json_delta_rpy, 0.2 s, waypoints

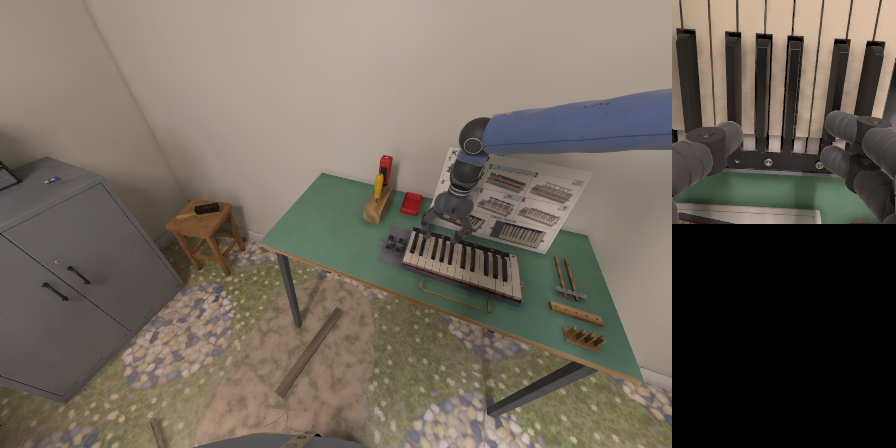R 792 -235 78, -1 0 -100, 23 97 0, 63, tips 0 -44 177, 15 42 178, -15 42 178. Base. Camera 132 3 703, 71 14 -69, 19 -98 -1

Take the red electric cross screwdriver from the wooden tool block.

{"arm": {"position": {"x": 4.4, "y": 6.0, "z": 16.3}, "rotation": {"roll": -0.3, "pitch": -0.5, "yaw": 0.0}, "thumb": {"thumb_x": 0.0, "thumb_y": 0.6, "thumb_z": 0.5}, "index": {"index_x": 0.0, "index_y": 0.1, "index_z": 0.1}, "middle": {"middle_x": 0.0, "middle_y": 0.1, "middle_z": 0.1}}}
